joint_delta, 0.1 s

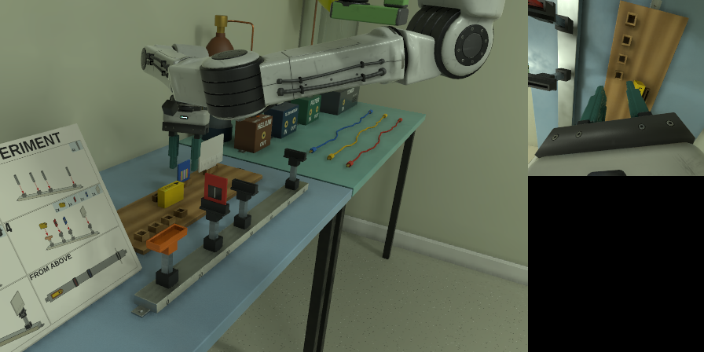R joints -49 77 91 85 -72 -96 30, 828 61 140, -7 15 -99, 92 39 0, 38. Torso joints 469. Base. Camera 209 901 541, 41 -83 -37, -88 -47 8

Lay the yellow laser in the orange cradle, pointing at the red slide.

R555516528449514515579500 B500500500
